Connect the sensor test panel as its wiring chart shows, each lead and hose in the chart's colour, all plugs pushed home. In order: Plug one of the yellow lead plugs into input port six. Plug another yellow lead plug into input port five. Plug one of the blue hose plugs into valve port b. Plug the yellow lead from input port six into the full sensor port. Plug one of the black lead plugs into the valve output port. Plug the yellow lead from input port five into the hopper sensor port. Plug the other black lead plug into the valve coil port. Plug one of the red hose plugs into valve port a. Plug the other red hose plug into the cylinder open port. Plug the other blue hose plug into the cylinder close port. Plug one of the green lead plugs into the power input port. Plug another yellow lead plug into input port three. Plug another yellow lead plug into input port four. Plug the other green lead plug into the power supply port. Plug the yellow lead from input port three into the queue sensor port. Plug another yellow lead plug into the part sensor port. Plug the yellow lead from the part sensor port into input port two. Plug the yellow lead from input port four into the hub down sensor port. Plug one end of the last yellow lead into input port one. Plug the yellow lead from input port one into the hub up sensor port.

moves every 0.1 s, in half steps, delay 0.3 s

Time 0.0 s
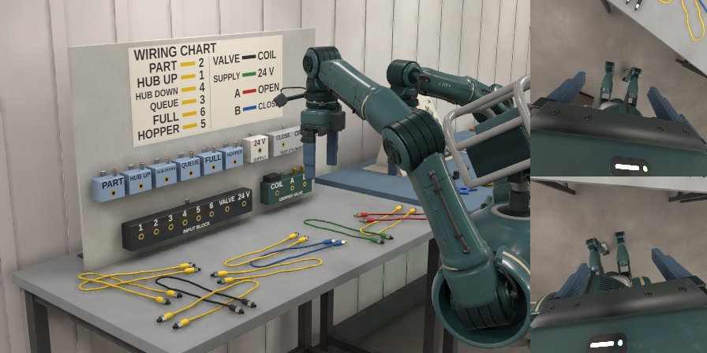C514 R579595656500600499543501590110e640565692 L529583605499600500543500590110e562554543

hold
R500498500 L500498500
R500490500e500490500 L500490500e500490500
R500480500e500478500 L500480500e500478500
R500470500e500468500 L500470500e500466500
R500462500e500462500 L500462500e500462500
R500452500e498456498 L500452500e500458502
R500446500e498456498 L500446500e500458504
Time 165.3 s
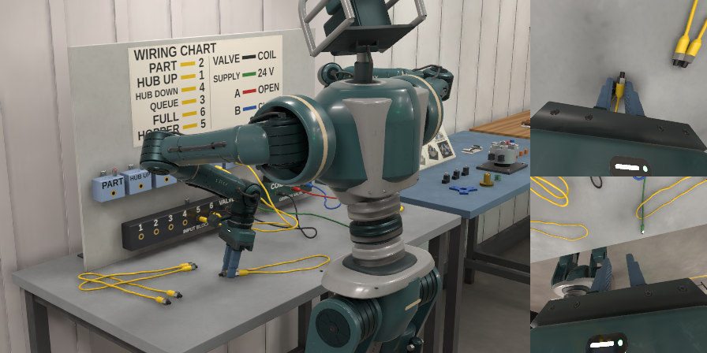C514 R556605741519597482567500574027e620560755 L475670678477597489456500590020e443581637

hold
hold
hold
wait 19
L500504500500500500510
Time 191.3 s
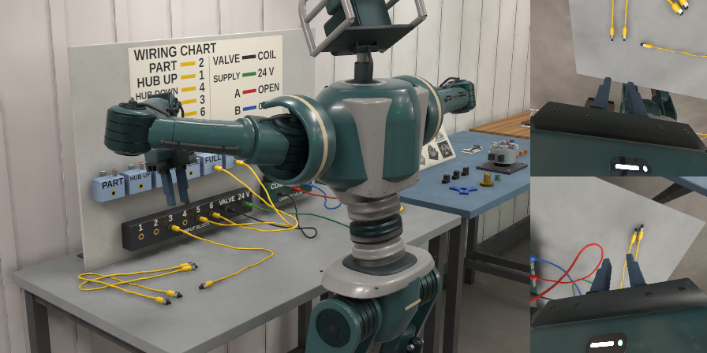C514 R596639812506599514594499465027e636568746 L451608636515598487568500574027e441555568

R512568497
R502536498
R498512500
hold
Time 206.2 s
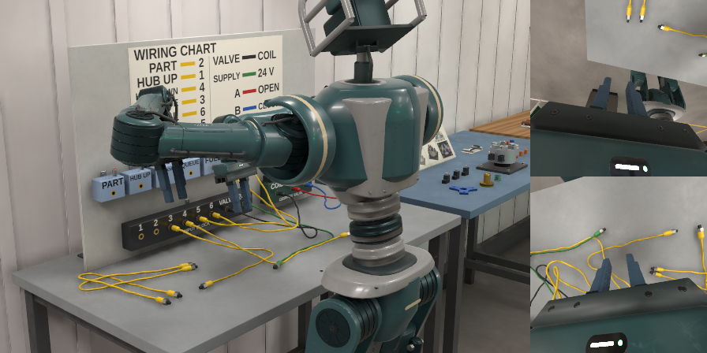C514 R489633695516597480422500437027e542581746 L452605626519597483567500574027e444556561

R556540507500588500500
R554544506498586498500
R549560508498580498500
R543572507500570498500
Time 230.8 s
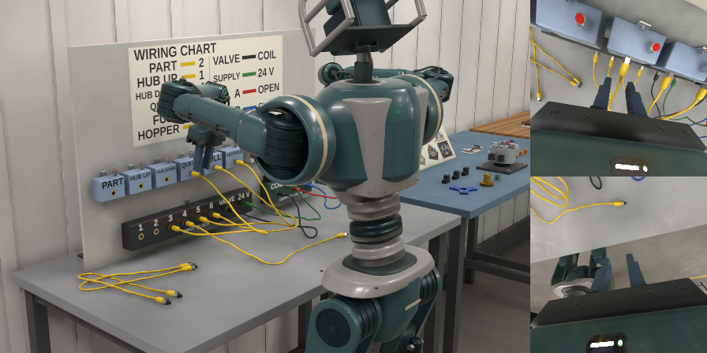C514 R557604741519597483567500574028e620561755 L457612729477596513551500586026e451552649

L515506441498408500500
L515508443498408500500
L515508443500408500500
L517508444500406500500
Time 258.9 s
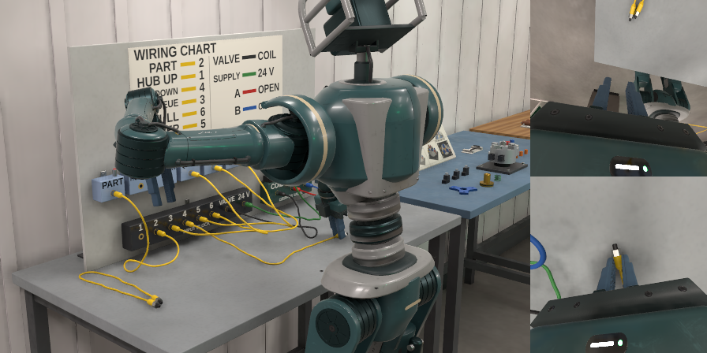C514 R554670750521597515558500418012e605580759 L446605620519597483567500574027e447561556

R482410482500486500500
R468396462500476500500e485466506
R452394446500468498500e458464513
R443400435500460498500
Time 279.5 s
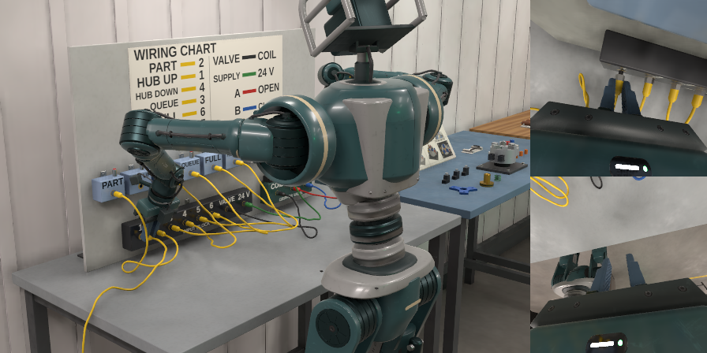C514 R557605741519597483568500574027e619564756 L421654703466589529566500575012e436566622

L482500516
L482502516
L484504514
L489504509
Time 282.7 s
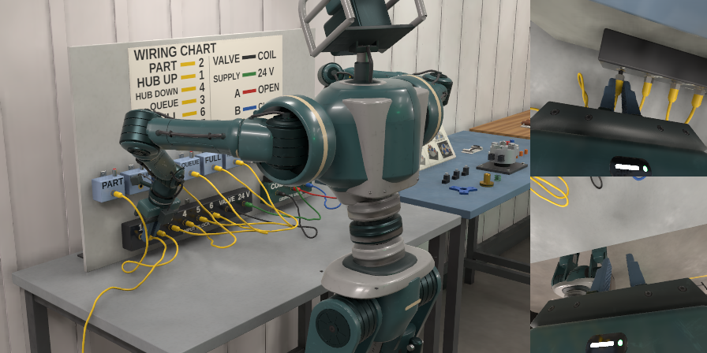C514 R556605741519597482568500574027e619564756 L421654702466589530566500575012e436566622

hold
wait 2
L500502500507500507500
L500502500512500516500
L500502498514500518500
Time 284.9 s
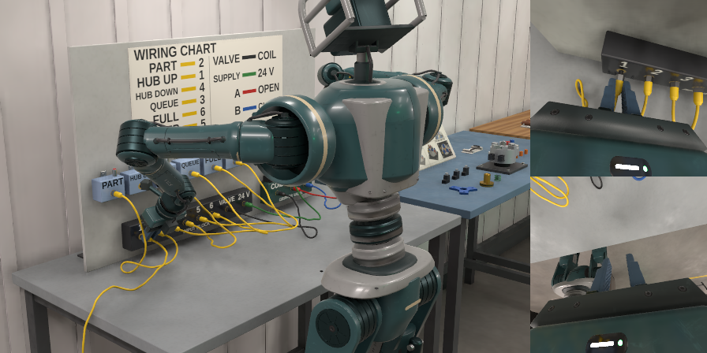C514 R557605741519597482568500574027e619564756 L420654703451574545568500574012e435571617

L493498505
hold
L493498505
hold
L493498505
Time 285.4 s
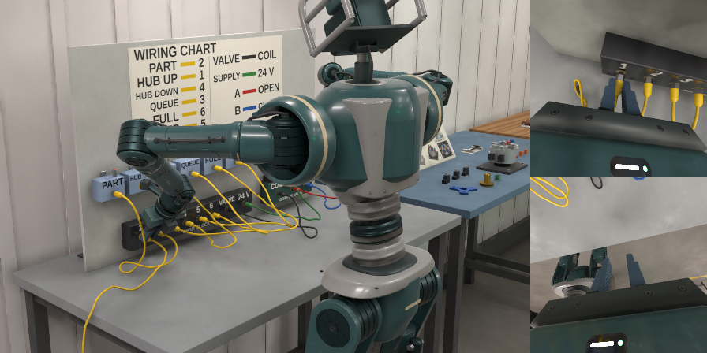C514 R557605741519597483568500574027e619564756 L420654703451575545568500574012e435571618

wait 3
L491498507
L489498509
L487498510
hold
hold
L491498507
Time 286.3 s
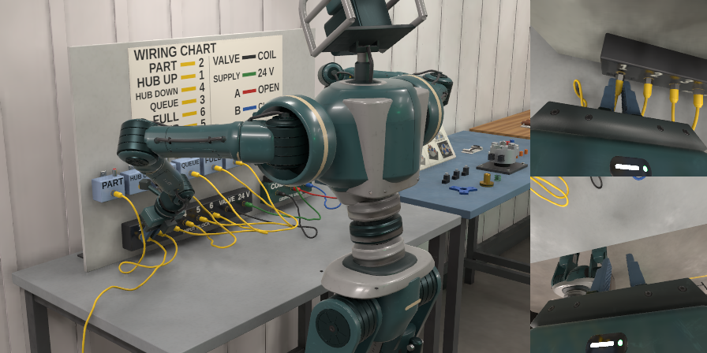C514 R557605740519597483568500574027e619564756 L420654703451575545568500574012e435571618

hold
L489498509
L487498510
L486498512
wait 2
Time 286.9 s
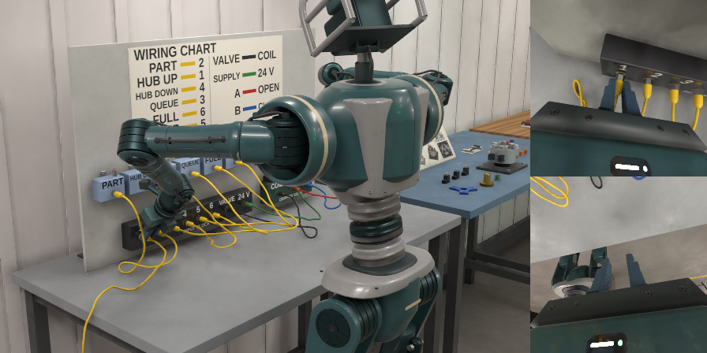C514 R557604740519597483568500574027e619564756 L420654703451575544568500574012e435571618

hold
hold
L491498507
hold
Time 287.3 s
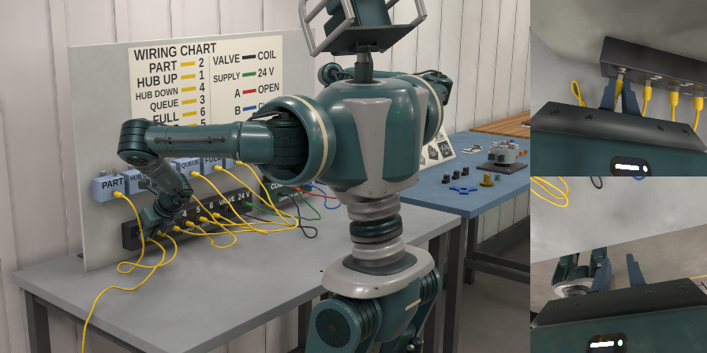C514 R557605741519597483568500574027e619564756 L419654704451575545568500574012e435571619

L498498502
L502498496
L504498497
hold
L504498497
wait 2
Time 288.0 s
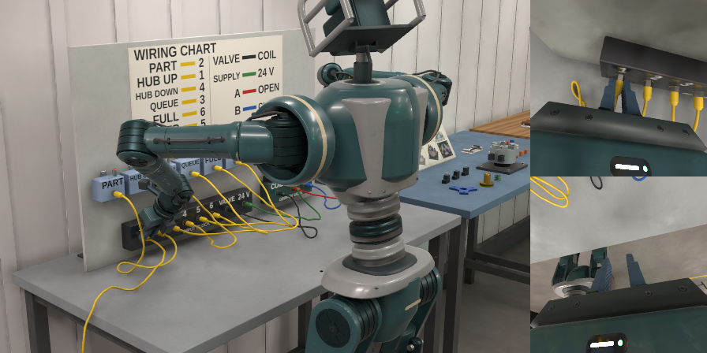C514 R556605741519597482568500574027e619564756 L419654704451574545568500574012e435571618

hold
hold
hold
hold
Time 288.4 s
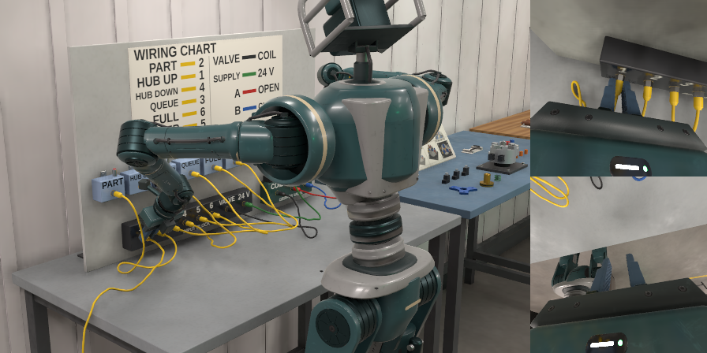C514 R556605741519597482568500574027e619564756 L419654704451574545568500574012e435571618

L505498495500500500512
hold
hold
hold
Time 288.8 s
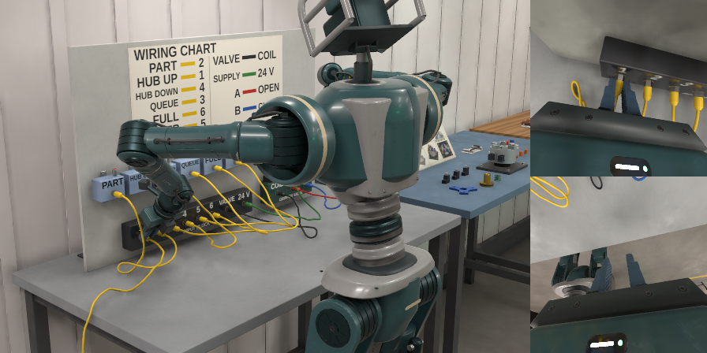C514 R556605741519597482568500574027e619564756 L419654704451574545568500574012e435571618

L504494498
L516472486
L525442473500496498500
L533410464498490496500e496438467
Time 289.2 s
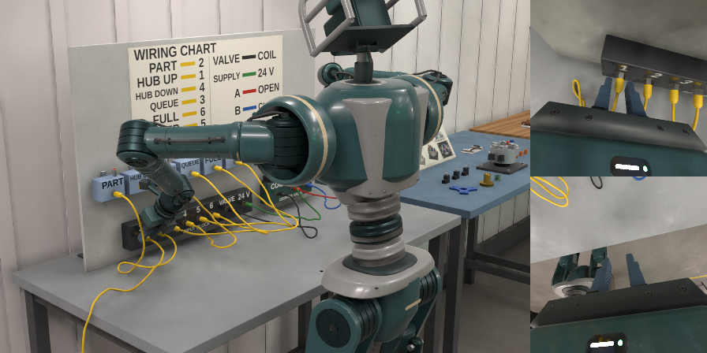C514 R556605741519597482568500574027e619564756 L420654703451574545568500574024e435571617

L535388460495482495500
L531376459493472493500
L521374458491464489500
L510376451492454485500
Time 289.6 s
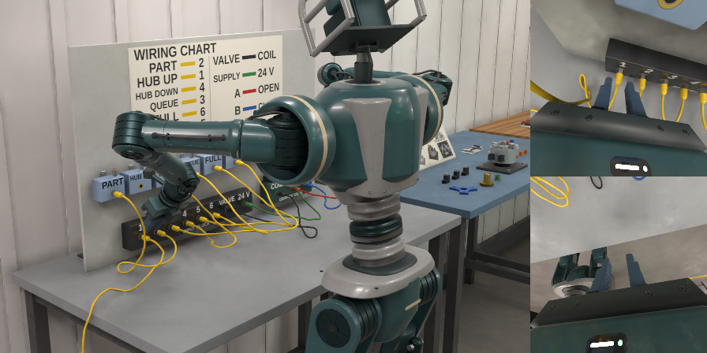C514 R556605741519597482568500574027e619564756 L425640697450575543564499577024e434559611

L497384439490444481500
L481410425491430475500
L464436415494420469500e508470467
L450466409498416468500e503490460
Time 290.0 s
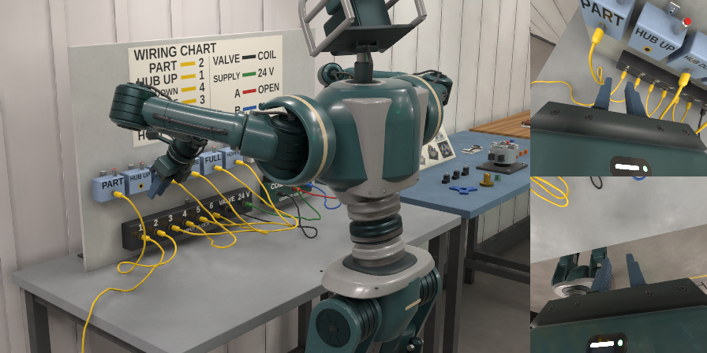C514 R557605741519597482568500574027e619564756 L429614687447581524540499592024e436546605

L442488410502414468500e499506456
L440510414508414471500e498518453
L441530418511416473500
L445560421515420476500
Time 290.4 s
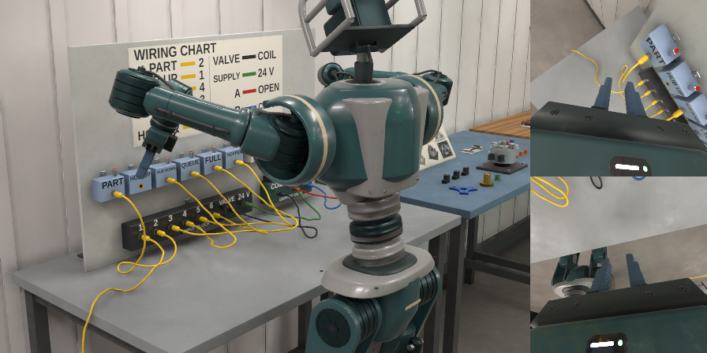C514 R557605741519597482568500574027e619564756 L419602667465593492477499597024e436543597

L452586430517426480500
L462608443516436486500
L473620454513448490500
L480624461513458491500
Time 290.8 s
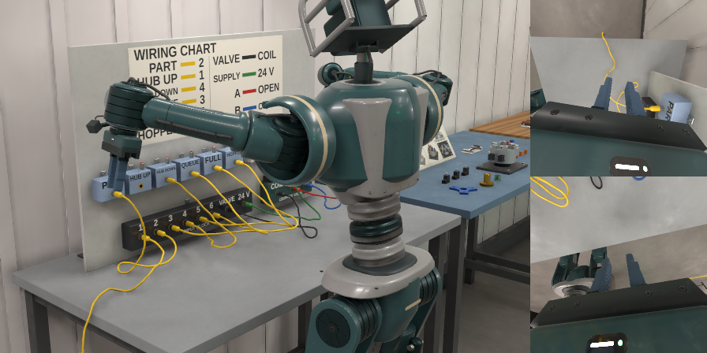C514 R557605741519597482568500574027e619564756 L409611653487598488431500573024e436551586

L484626468513462495500e500544484
L487626474510470497500e498540496
L492614483508480499500e495538505
L497588492504490498500
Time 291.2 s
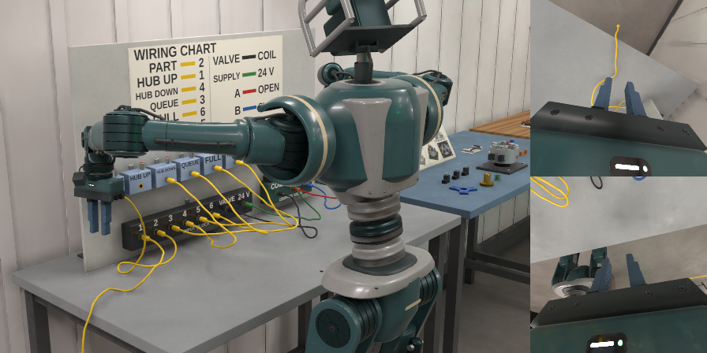C514 R557605741519597482568500574027e619564756 L403636644499600495409501542024e435562581

L498560498502496500500
L500528502
hold
L500500500
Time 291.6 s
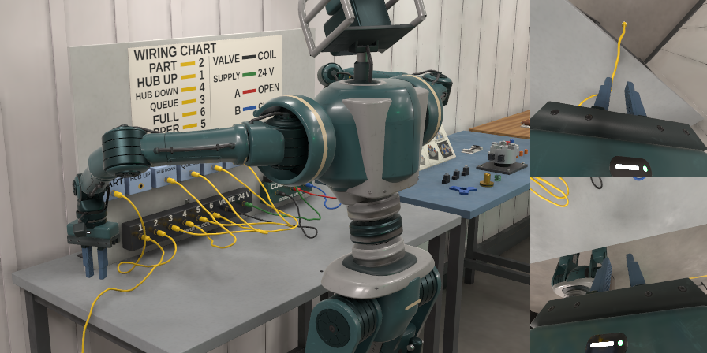C514 R557605741519597482568500574027e619564756 L401658641501600500405501530024e435569583

hold
hold
L505508491500506500500
L508516483500514500500
L511520477500516500500
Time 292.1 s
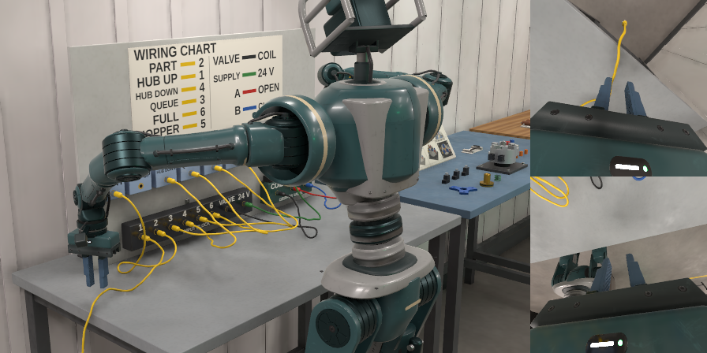C514 R557605741519597483568500574027e619564756 L401660641500600500405500530024e435570584

L511520479500514500500
L508526487500510500500
L503532494
L500530500
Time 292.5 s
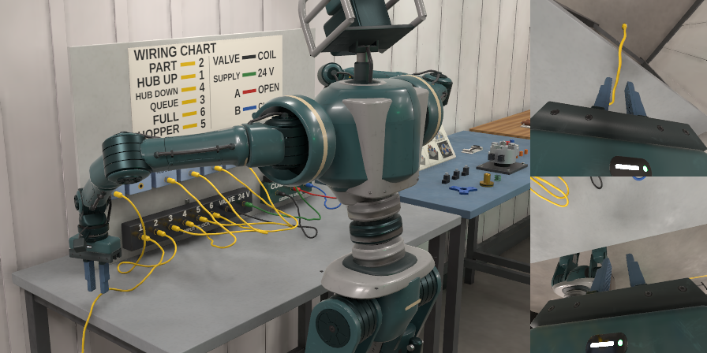C514 R557605741519597482568500574027e619564756 L403664637500600500408500538024e435571581

L500524500
hold
hold
hold
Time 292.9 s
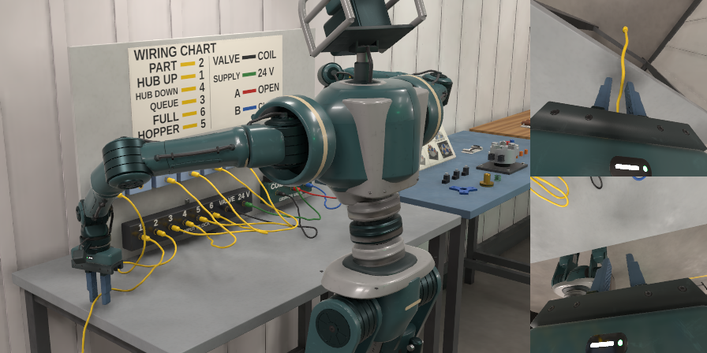C514 R556605741519597482568500574027e619564756 L403670636500600500409500541024e435573582

L500500500500500500476
hold
hold
hold
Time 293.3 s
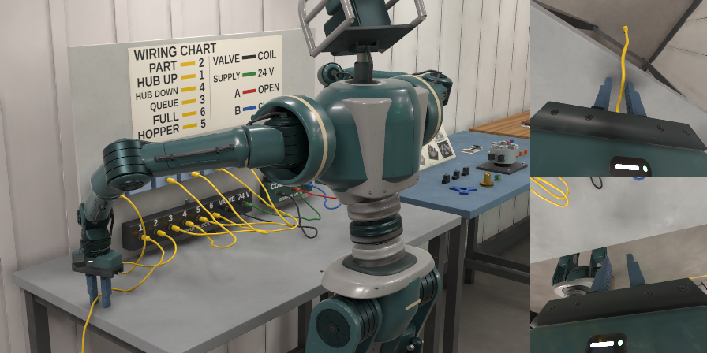C514 R557605741519597482568500574027e619564756 L404671636500600500409500541016e435574582

hold
hold
hold
hold
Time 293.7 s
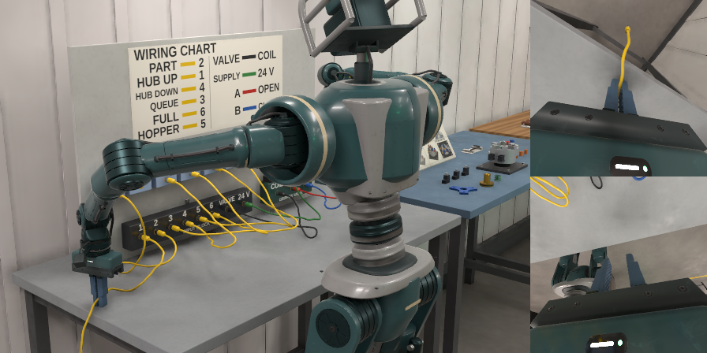C514 R557605741519597482568500574027e619564756 L404671636500600500409500541004e435574582

hold
hold
hold
L504480500500502500500
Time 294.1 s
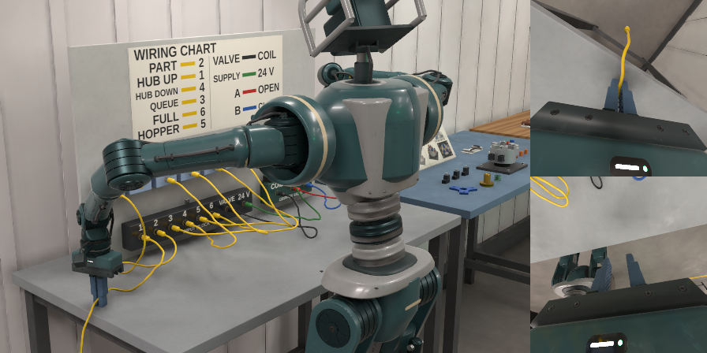C514 R557605741519597482568500574027e619564756 L404671636500600500409500541004e435574582

L510458503500506500500
L515434506500510500500
L521420509500514500500
Re500502500 L527414511500518500500e507464473
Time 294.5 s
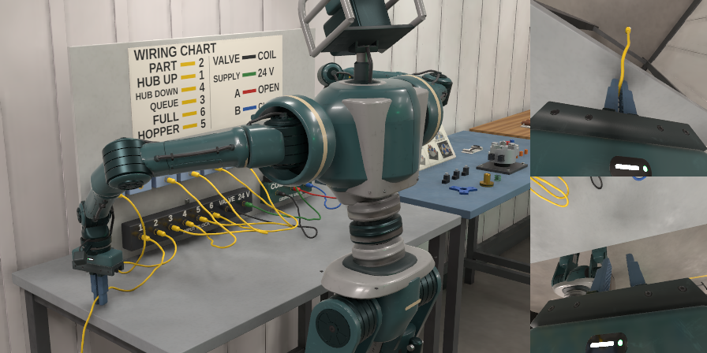C514 R556605741519597482568500574027e619564756 L404667636500600500410500543004e435572580

L533416514500524498500
L540418517500530498500
L548424520498534500500
L553430525498540500500
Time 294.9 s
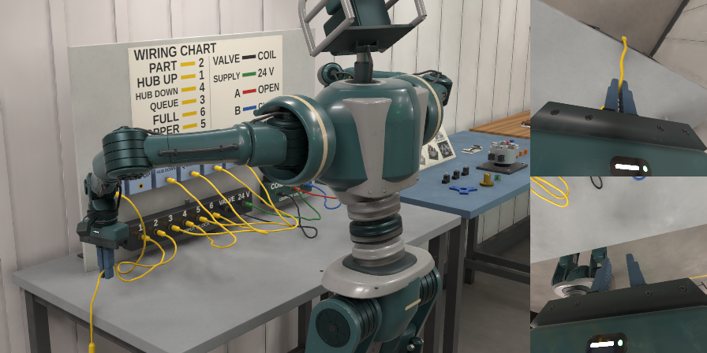C514 R557605741519597482568500574027e619564756 L410649638500600501416499554004e437565574

L557434527500544498500
L557438527500544498500
L553442525500542500500
L544454521500534500500
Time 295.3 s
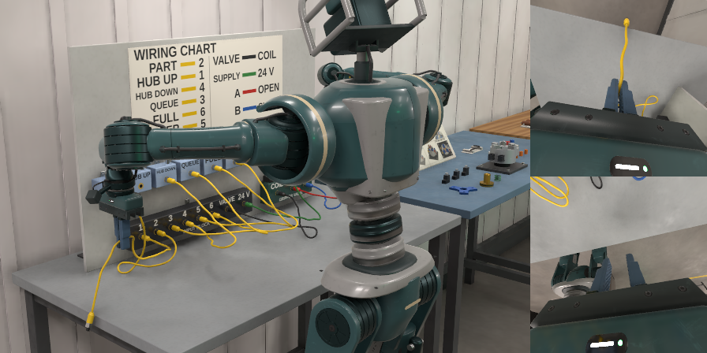C514 R557605741519597482568500574027e619565756 L421634643500600500435500576004e438561572

L531468514500524498500e499484512
L515482508500512498500
hold
hold
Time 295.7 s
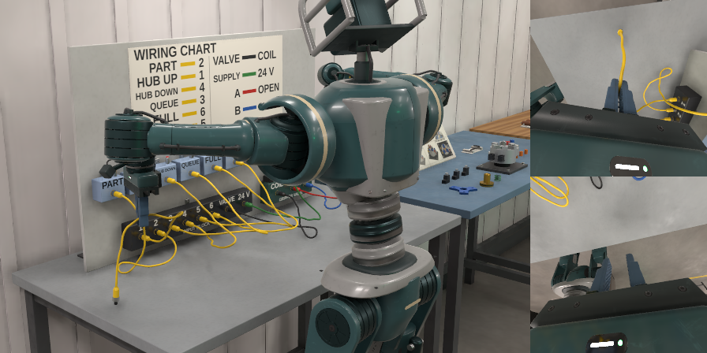C514 R557605741519597483568500574027e619565756 L430624647500600500456500590004e438558573

hold
hold
hold
hold
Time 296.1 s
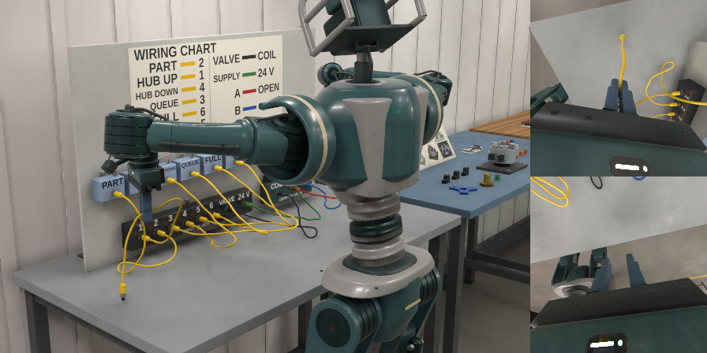C514 R557605741519597483568500574027e619565756 L431623647500600500457500590004e438557573

hold
hold
hold
hold
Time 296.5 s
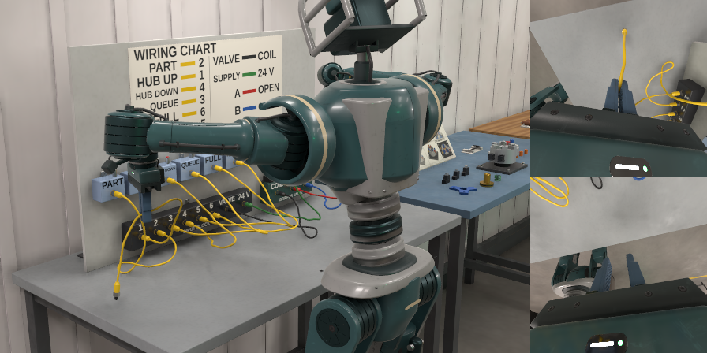C514 R557605741519597483568500574027e619565756 L431623647500600500457500590004e438557573

hold
hold
hold
hold
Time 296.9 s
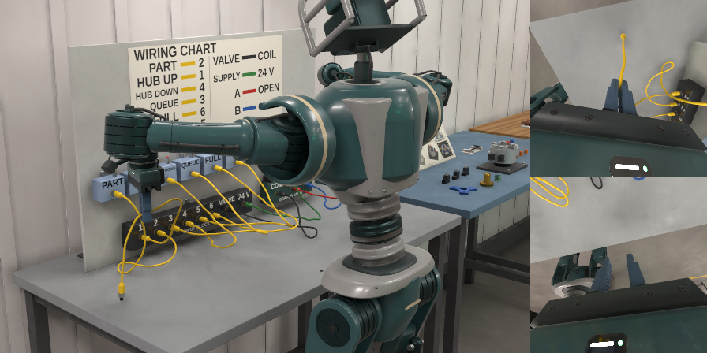C514 R557605741519597483568500574027e619565756 L431623647500600500457500590004e438557573

hold
hold
hold
hold
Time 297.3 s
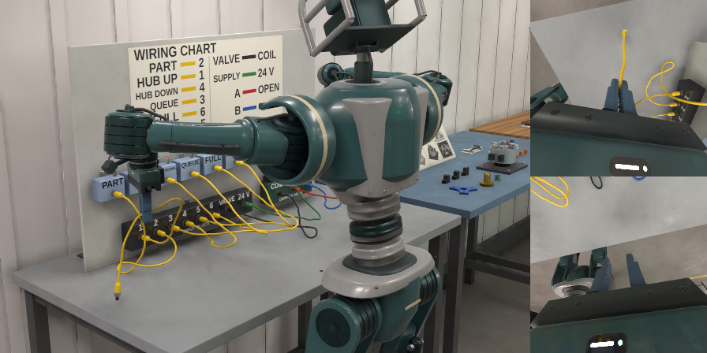C514 R557605741519597483568500574027e619565756 L431623647500600500457500590004e438557573

hold
hold
hold
hold
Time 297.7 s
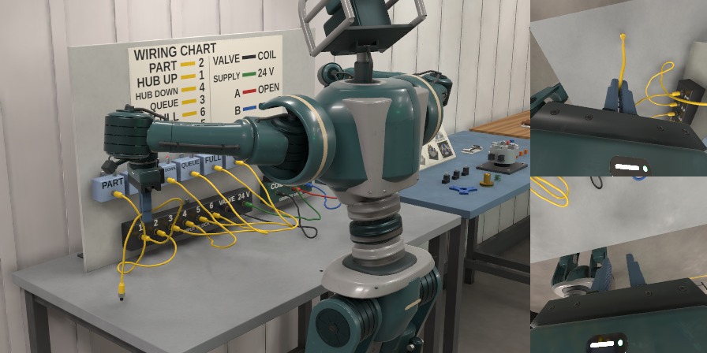C514 R557605741519597483568500574027e619565756 L431623647500600500457500590004e438557573

hold
hold
hold
hold
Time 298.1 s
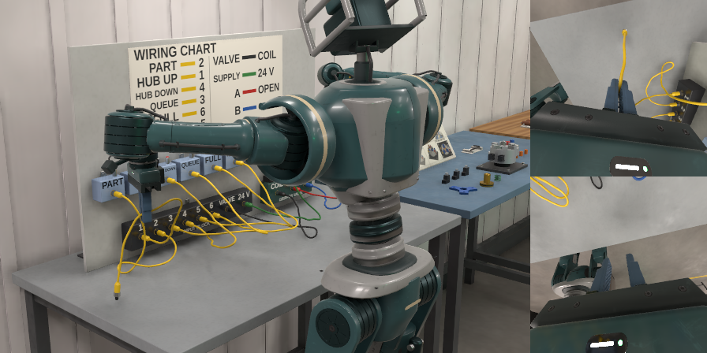C514 R557605741519597483568500574027e619565756 L431623647500600500457500590004e438557573

L483502506500520500500
L466506514500542500500
L460514517500560500500
L468522514500570500500
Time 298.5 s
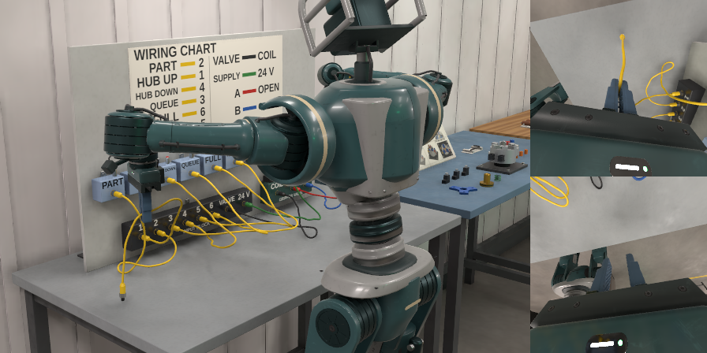C514 R557605741519597483568500574027e619565756 L430623648500600500461500592004e438557574

L504532500500554500500
L542540487502530502500
L559546477500516502500e507508479
Re498496500 L561548477500514500500
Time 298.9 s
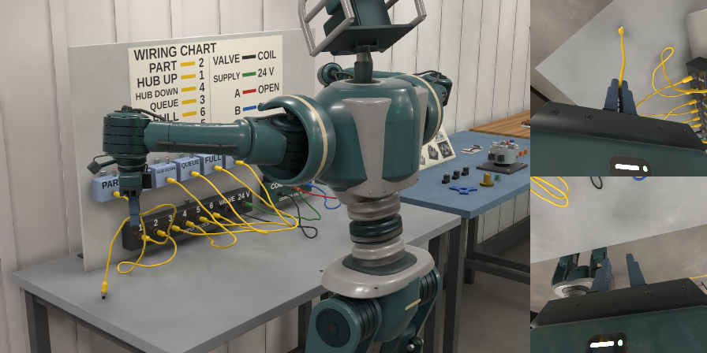C514 R556605741519597483568500574027e619565756 L425628650501600500503500600004e436559578

L557554481500512498500
L552560484500510498500
L544568487500508500500
L537570490500506500500
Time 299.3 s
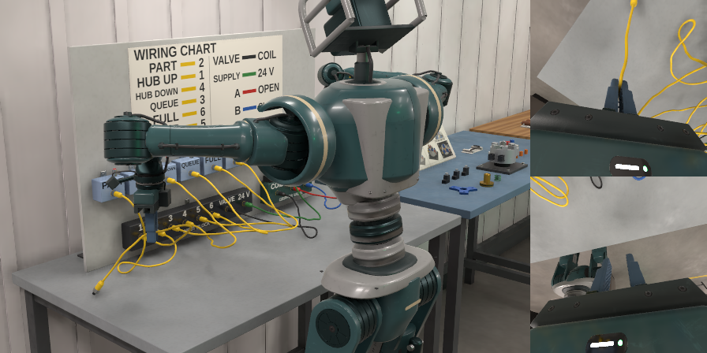C514 R556604741519597483568500574027e619564756 L437638646500600500514500599004e437561574

L533572492500504500500
L529574493500504500500
L523574495502504500500
L517572496502504500500
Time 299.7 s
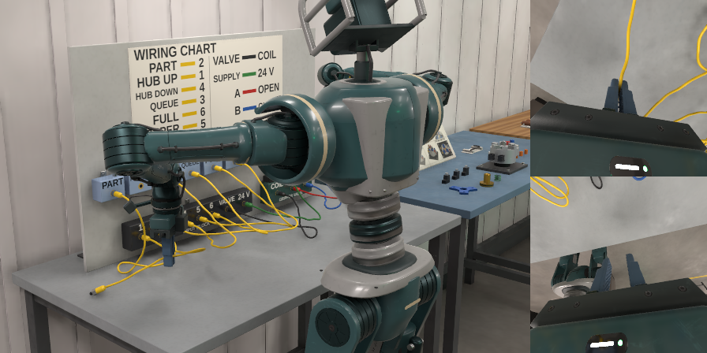C514 R557605741519597483568500574027e619564756 L445653643500600499519501598004e436566576

L510558497
L508540499500502500516
L504520498
hold
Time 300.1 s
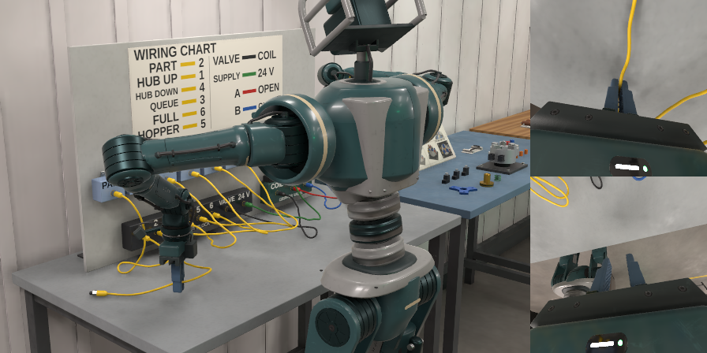C514 R557605741519597483568500574027e619564756 L449668643500600500521500598004e435572581

hold
L498496500500500500506
L498480500
L500460500
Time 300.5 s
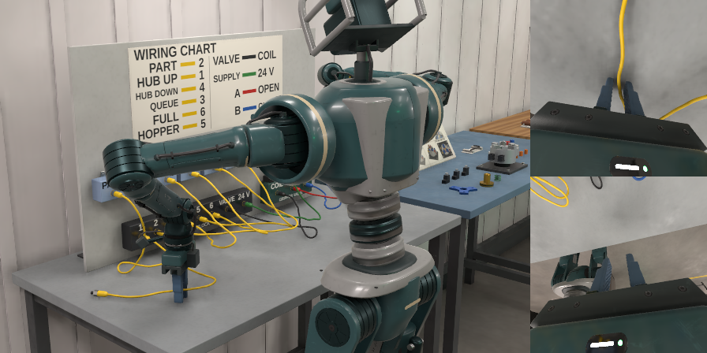C514 R557605741519597483568500574027e619564756 L450670642500600500522500598024e435574582

L500444502
L500436500
L500440500e504472482
L500450500500500500503
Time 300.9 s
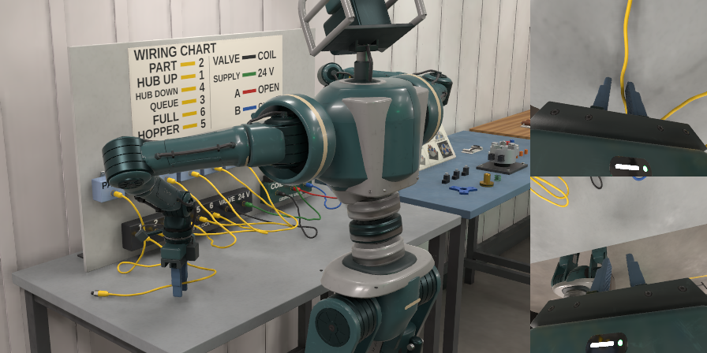C514 R557605741519597483568500574027e619564756 L449663642500600500522500598026e436571579

L500472500
hold
hold
hold
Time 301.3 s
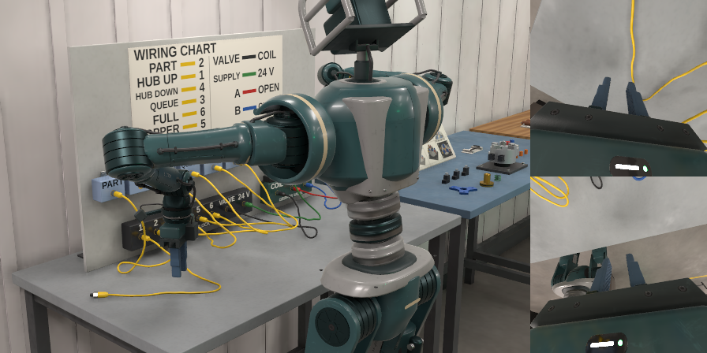C514 R557605741519597482568500574027e619564756 L449653642500600500522500598029e437566575

hold
L482490484500498500500
L460478467500496500500
L434466448500494502500
L415460435500492504500
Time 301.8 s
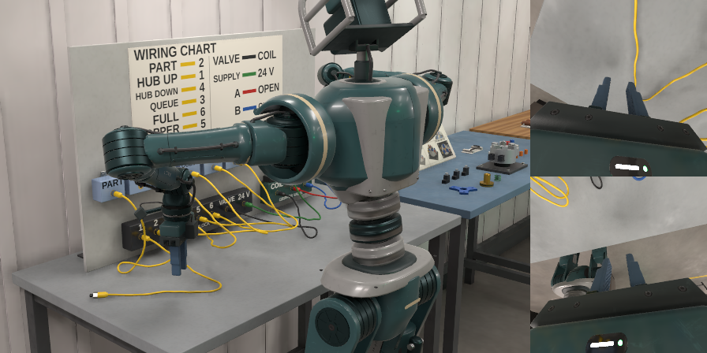C514 R557605741519597482568500574027e619564756 L449653642500600500522500598029e437566574

L401460438501486508500
L393464455501478510500
L390480497500468514500
L393498538498460520500e464486562
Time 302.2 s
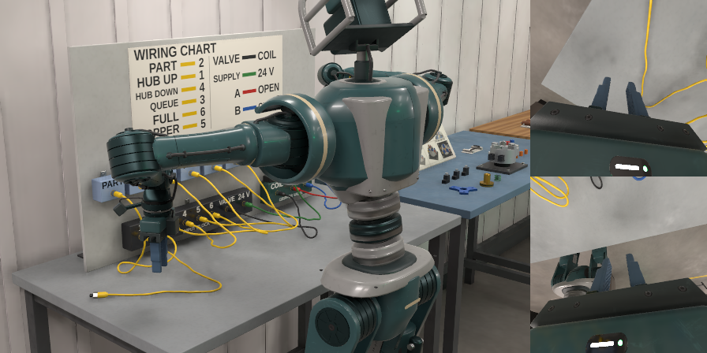C514 R557605741519597482568500574027e619564756 L434645631498600500517500599029e445566559

L409516574497456522500e448486600
L426530594497458524500e447494625
L449554587496464520500
L464570566496472514500
